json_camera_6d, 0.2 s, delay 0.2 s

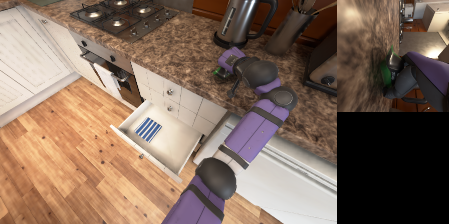R 267 -202 539, 52 -16 84, -65 -71 27, 47, tips 15 10 123, 21 70 123, 4 73 123, -12 72 120, -28 86 105. Base. Head 36 58. Camera 880, 0 -53 -85
{"arm": {"position": [0.267, -0.202, 0.539], "rotation": [-0.551, 0.689, 0.471, -0.654, -0.707, 0.270], "gripper": 0.047, "thumb": [0.015, 0.010, 0.123], "index": [0.021, 0.070, 0.123], "middle": [0.004, 0.073, 0.123], "ring": [-0.012, 0.072, 0.120], "little": [-0.028, 0.086, 0.105]}, "base": [0.000, 0.000, 0.000], "head": [0.627, 1.013]}

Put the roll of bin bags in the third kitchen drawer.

{"arm": {"position": [0.265, -0.210, 0.523], "rotation": [-0.550, 0.689, 0.471, -0.654, -0.707, 0.270], "gripper": 0.027, "thumb": [0.017, 0.040, 0.115], "index": [0.020, 0.048, 0.118], "middle": [0.004, 0.065, 0.120], "ring": [-0.012, 0.063, 0.119], "little": [-0.028, 0.066, 0.108]}, "base": [0.000, 0.000, 0.000], "head": [0.627, 1.012]}
